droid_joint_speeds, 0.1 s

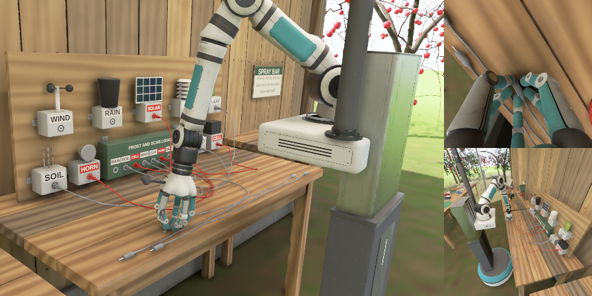R joints -46 46 121 68 10 69, 343 352 17, 0 22 -98, -1 -98 -22, 24, tips 0 -23 146, 19 -6 147, 11 15 146, -11 15 146, -19 -6 147. Torso joints 766. Base. Camera -370 1099 514, 58 -78 -25, -79 -61 6

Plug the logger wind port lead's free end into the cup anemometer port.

[0.04, 0.01, 0.11, 1.99, 0.11, -2.04, 0.84, 0.000, 0.000, 0.000, -0.026, 0.015, 0.001, 0.018, 0.039, 0.006, -0.026, 0.031, 0.006, 0.018, 0.005, 0.000, 0.000, 0.000, 0.000, 0.00]
